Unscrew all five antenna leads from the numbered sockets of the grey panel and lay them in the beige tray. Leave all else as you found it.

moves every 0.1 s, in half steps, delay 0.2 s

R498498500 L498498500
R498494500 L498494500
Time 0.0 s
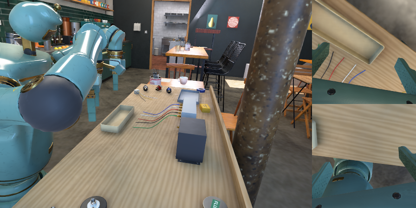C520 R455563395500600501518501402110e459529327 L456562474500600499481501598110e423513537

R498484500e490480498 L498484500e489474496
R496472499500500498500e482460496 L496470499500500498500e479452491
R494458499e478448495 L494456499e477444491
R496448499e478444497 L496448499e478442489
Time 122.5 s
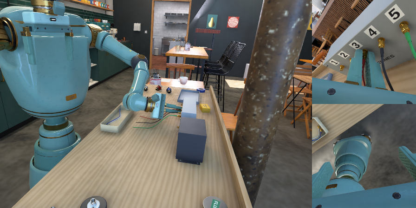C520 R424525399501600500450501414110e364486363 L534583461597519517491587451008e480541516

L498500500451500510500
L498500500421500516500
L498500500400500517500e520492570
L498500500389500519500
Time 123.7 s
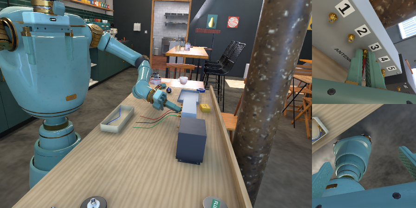C520 R424525400501600500450501414110e364486363 L534583459586525455488424436008e482546551

L499502504491498502500e498500500
L500500502522498494500
L500500502549500490500
L498502502579500486500
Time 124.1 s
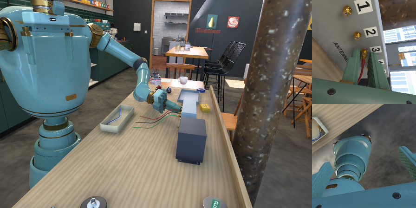C520 R424525399501600500450501414110e364486363 L534582459585518451491413452016e479550554

L500502502600498481500e525464448
L500502502611498479500
L501500504613500479500
L501500504615500480500
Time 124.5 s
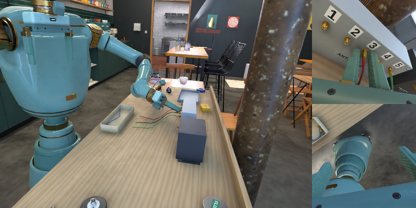C520 R424525399501600500450501414110e364486363 L534583460589534468484458411016e483543547

L499500504613498479500e494490413
L497498503613498477500
L500494502609498478500
L500496502590498482500
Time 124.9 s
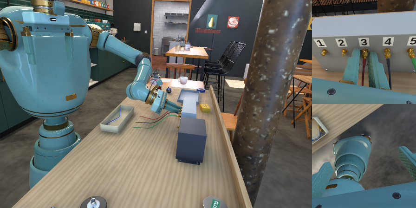C520 R424525399501600500450501414110e364485363 L534583460594535499484541410016e484540531

L498496502564498487495
L498498502534500493500
L498500502511500498500
hold
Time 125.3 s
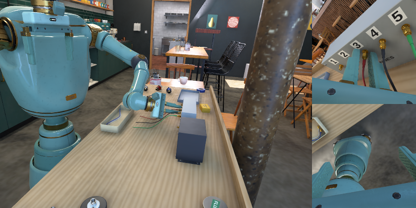C520 R424525399501600500450501414110e364485363 L534583461597520517491586449016e480541517

hold
hold
L500498500500500500497
hold
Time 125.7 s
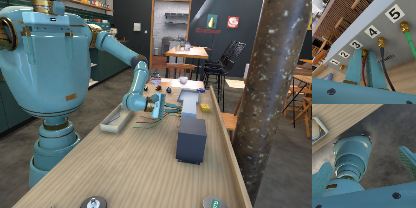C520 R424525399501600500450501414110e364485363 L534583461597519517492587451011e480542516

L500498500500500500497
hold
L500498500496500501500
L500498500477500503500
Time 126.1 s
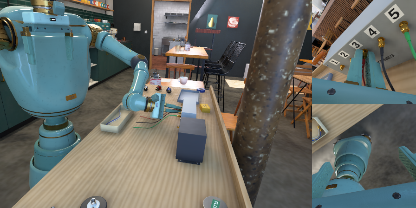C520 R424525399501600500450501414110e364485363 L534583461597519517491587451008e480541516

L500500500451500508500e514492530
L500500500421500514500
L500502500400500519500
L500500500391500522500
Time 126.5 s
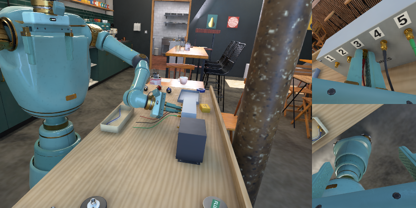C520 R424525399501600500450501414110e364486363 L534583460596527511488571431008e482541520

L500500498389498521500e509500582
L500500498389498521500
L500498498389498521500
L500498498389498523500
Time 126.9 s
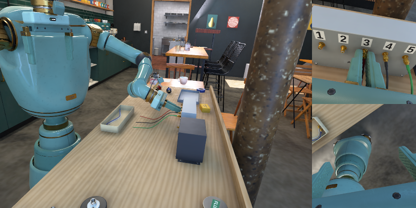C520 R423525400501600500450501414110e364486363 L534583460591538482482496402008e485540536

L500496498393498522500e480532555
L500496500412498518500
L500498500436498513508
L500498500465498509500
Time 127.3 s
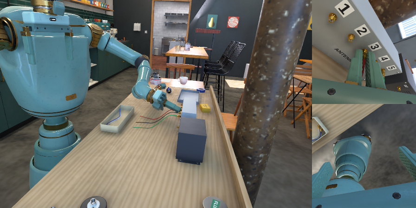C520 R424525400501600500450501414110e364486363 L534582459586524455488424436008e482545551

hold
hold
L500500502504500499500
L500500500524500495500
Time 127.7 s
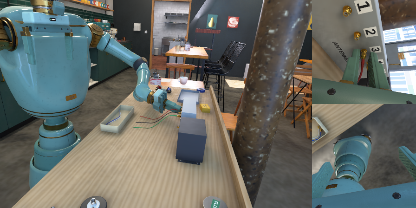C520 R424525399501600500450501414110e364486363 L534582459585518451492412454016e479549554

L500500500547498490500
L500502502577498486500e524466466
L499502504600500481500
L499500504611500479500
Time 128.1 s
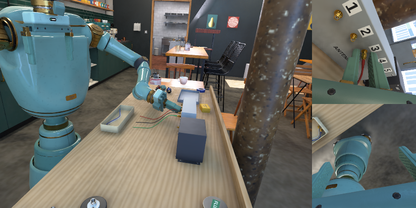C520 R424525399501600500450501414110e364486363 L534583459586525457488426433016e481548552

L500500502613498479500
L499500504613498479500e504482415
L499498504613498479500
L499496504611498479500
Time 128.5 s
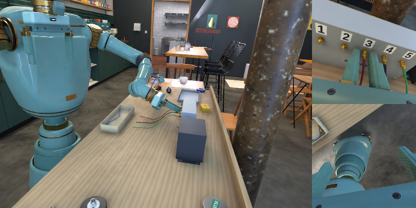C520 R424525399501600500450501414110e364486363 L534583460591538484483500402016e485541540

L500498502609498478500
L500496502590500482500
L498496502564500487500
L498496502532498493500
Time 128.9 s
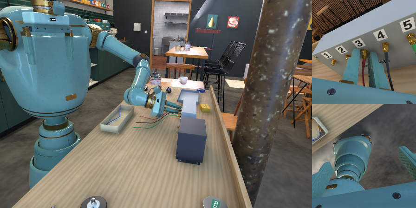C520 R424525399501600500450501414110e364485363 L534583460596526512488574433016e482541522

L498500502511498498500
hold
L500500500
L500498500500500500495
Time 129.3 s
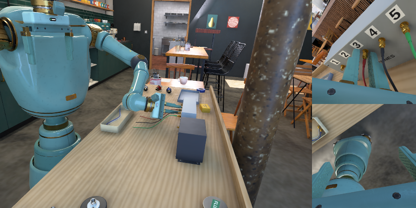C520 R424525399501600500450501414110e364485363 L534582461597519517492587451016e480542516

hold
L500500500500500500497
hold
L500498502496500501497
